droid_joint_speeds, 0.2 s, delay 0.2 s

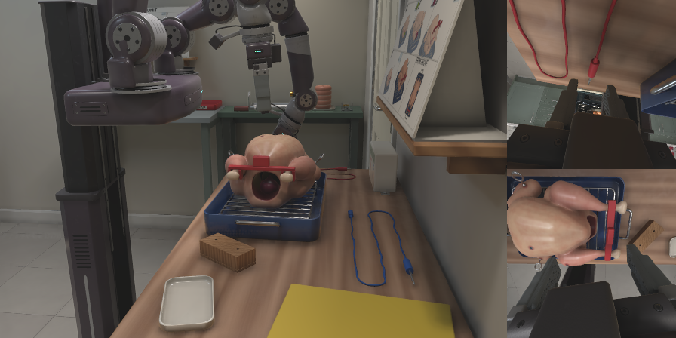R joints 5 0 17 132 8 27 -15, 329 -198 1144, 8 6 -100, 6 -100 -6, 94. L joints -1 61 17 93 -4 44 -1, 316 194 911, -57 5 -82, -9 -100 0, 38. Torso joints 856. Base. Camera 362 -1220 1283, -5 96 -27, 100 5 -2

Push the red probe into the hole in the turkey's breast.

[0.00, 0.02, 0.00, -0.02, 0.00, 0.01, 0.00, 0.00, 0.00, 0.09, 0.02, -0.06, 0.00, -0.03, 0.01, 0.71, 0.000, 0.000, 0.000, 0.00]
